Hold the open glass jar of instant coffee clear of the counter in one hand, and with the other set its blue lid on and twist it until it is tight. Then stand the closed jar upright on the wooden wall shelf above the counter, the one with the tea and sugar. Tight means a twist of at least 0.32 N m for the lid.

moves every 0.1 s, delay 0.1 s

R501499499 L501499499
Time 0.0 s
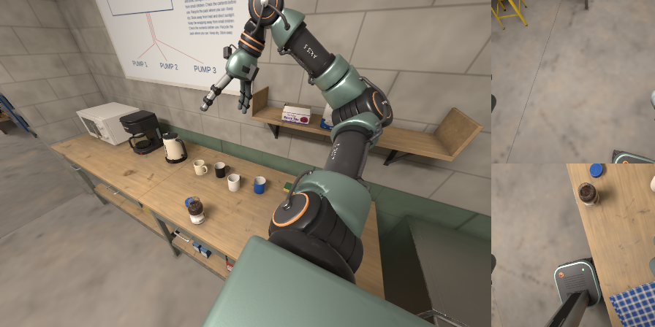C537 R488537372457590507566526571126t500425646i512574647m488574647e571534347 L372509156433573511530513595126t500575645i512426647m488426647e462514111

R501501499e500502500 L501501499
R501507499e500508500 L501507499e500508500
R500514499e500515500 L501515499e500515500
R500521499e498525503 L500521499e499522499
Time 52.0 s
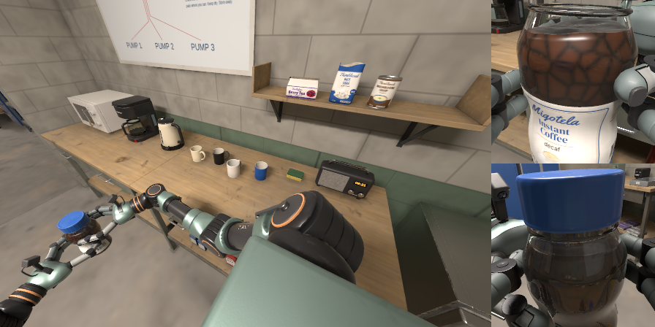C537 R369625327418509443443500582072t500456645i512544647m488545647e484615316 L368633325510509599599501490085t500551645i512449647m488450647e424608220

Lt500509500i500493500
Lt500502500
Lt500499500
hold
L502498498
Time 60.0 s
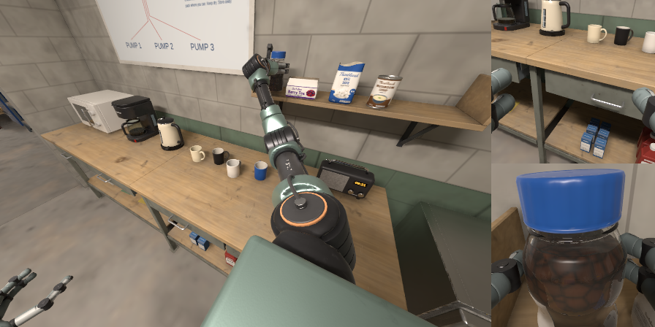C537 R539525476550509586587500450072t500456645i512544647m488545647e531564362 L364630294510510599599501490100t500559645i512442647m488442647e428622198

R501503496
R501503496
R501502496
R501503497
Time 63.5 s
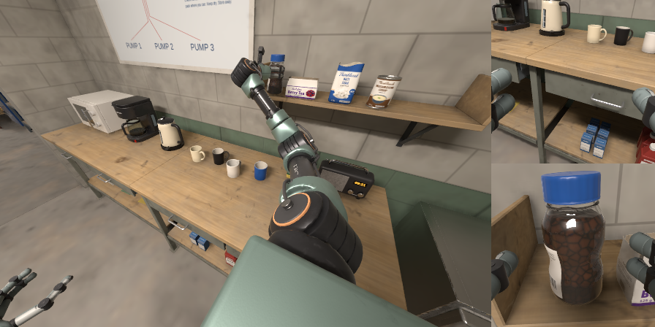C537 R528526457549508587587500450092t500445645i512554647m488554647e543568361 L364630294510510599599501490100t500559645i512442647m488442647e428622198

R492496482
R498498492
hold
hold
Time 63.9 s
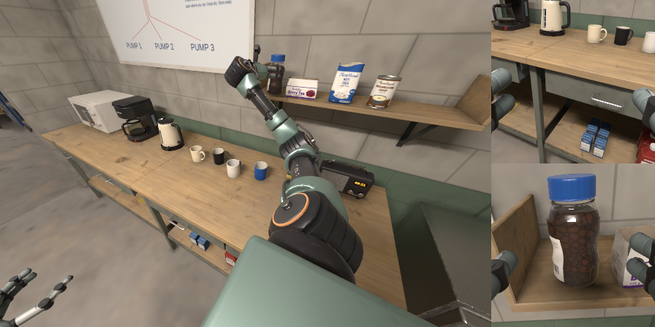C537 R525525452550509586587500450092t500445645i512554647m488554647e545568360 L364630294510510599599501490100t500559645i512442647m488442647e429622198

hold
hold
R500498497
R500498497
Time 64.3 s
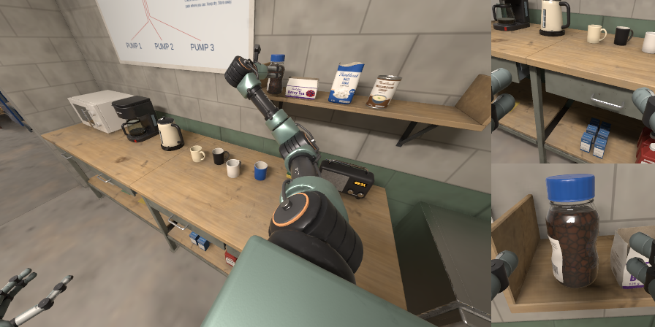C537 R525525452550509586587500450092t500445645i512554647m488554647e545568360 L364630294510510599599501490100t500559645i512442647m488442647e428622198

R500499497
hold
hold
hold
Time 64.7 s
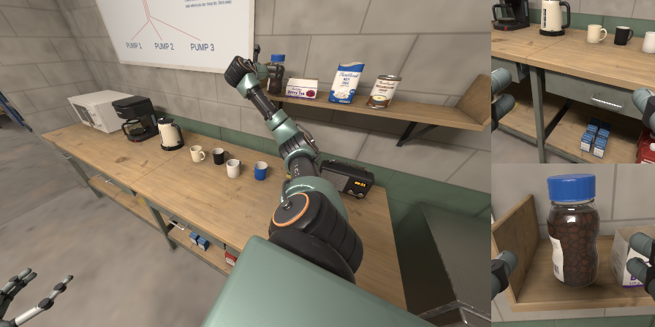C537 R525525451550509586587500450092t500445645i512554647m488554647e544568360 L364630294510510599599501490100t500559645i512442647m488442647e428622198

hold
hold
hold
hold
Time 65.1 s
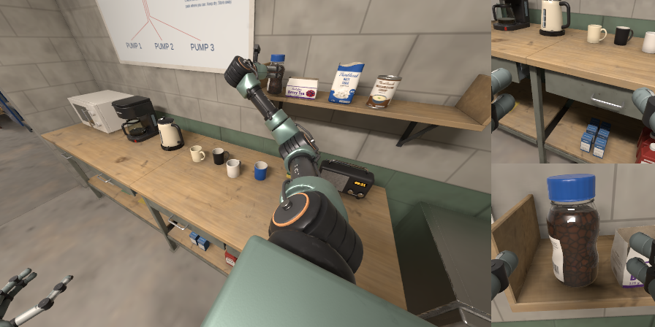C537 R525525451550509586587500450092t500445645i512554647m488554647e544568360 L364630294510510599599501490100t500559645i512442647m488442647e428622198

done
